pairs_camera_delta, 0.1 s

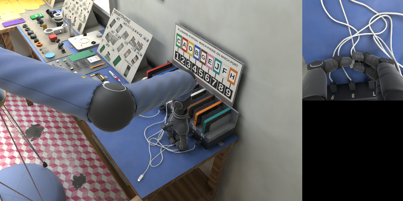R 116 194 1292, -2 75 66, -42 -61 67, 0, tips 0 -13 157, 15 7 161, -15 12 160. Base. Camera 1001, 1 -75 -66

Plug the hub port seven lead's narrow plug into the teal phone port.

position x=+1 y=+2 z=-4 rotation rx=-1.3 ry=-1.7 rz=+1.9 grip=-1 thumb thumb_x=+0 thumb_y=+2 thumb_z=+0 index index_x=+0 index_y=-4 index_z=-2 middle middle_x=+0 middle_y=-3 middle_z=-1 | base forward=+0 left=+0 turn_left=+0.0
